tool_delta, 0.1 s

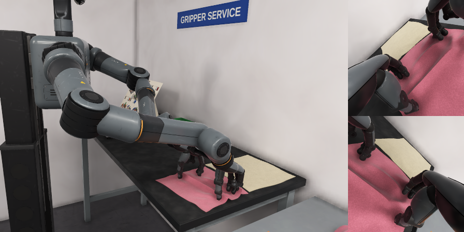R 188 435 778, 0 100 2, 72 -2 69, 48, tips 16 10 124, 26 74 125, 6 74 125, -13 40 67. L 79 436 906, 1 100 0, -90 2 -44, 62, tips 16 -4 124, 27 -80 125, 6 -86 125, -13 -41 67. Base. Camera 452, 1 24 97, 100 -4 0

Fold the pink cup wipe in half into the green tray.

R500501504499500500482t500506500i500495500m500495500r500500500 L500499504500500500485t501500500i500505500m500505500r500500500 B500500500
